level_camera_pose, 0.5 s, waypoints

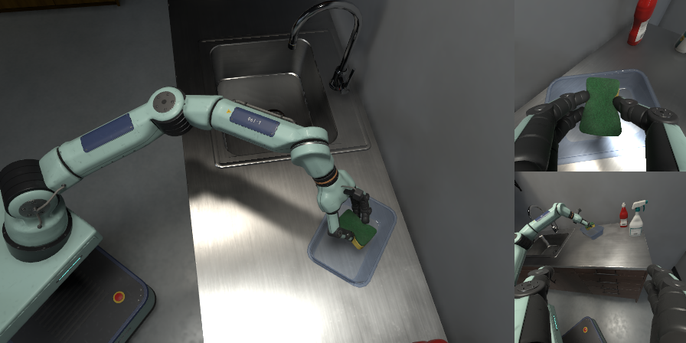R -332 696 -87, 74 54 39, 30 25 -92, 152, tips 0 -92 177, 15 90 178, -15 90 178. L 311 950 328, 54 75 -38, -57 -1 -82, 40, tips 0 32 177, 15 -28 178, -15 -34 178. Camera 1973, 5 89 45, 100 -6 0
R417674228574554539530525408152t500500500i500500500m500500500 L578738332554575462443499418040t500500500i500500500m500500500

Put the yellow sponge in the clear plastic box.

L579749331554575462443499418025t500496499i500503499m500505499
